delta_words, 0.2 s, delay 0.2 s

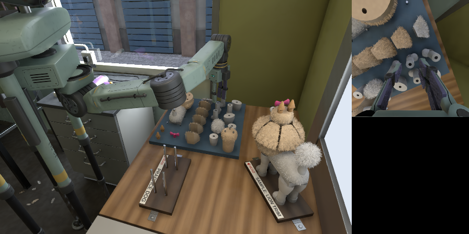R 161 525 890, 0 100 -1, 73 0 68, 41. Base. Camera 631, -4 57 82, 100 7 0

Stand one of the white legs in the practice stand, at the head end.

R down 3 cw 21
